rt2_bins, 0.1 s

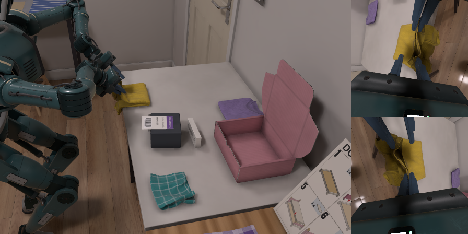R 455 -47 66, 61 32 -73, 77 1 64, 3. L 451 42 71, 62 -36 -69, -75 -1 -67, 33. Base. Camera 385 -1210 830, 20 76 -61, 97 -23 3

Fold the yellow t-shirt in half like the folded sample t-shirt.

0 128 128 128 128 128 128 241 129 127 126 128 128 128 179 128 128 128
